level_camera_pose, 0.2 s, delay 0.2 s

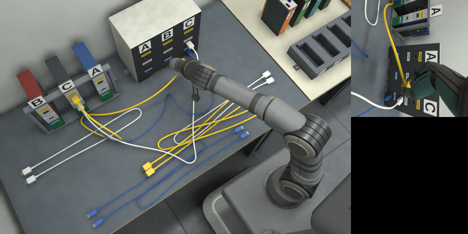R 21 970 591, 23 81 54, -92 0 40, 6, tips 12 27 104, 13 54 105, 5 37 53. Base. Camera 1127, 0 92 38, 100 0 0
R505742398523581554408500540006t500500500i500500500m500500500 B500500500

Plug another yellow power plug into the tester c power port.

R508733402503582557400498507000t504528487i505472487
